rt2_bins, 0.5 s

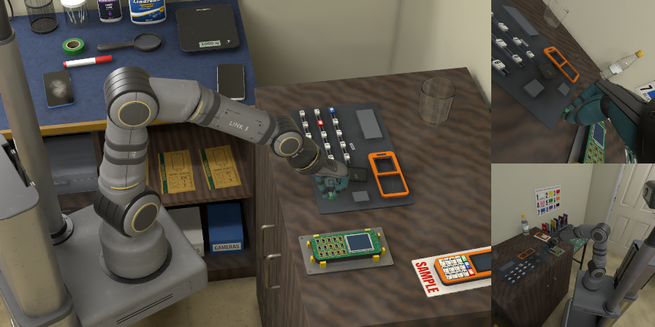R 456 -133 55, 0 0 -100, 91 -41 0, 0, tips 12 31 105, 13 49 106, 5 37 57. Base. Camera -300 -1044 1305, 37 61 -70, 85 -53 -1

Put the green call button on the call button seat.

0 102 69 121 128 128 128 255 128 128 128 128 128 128 128 128 128 128 128 128
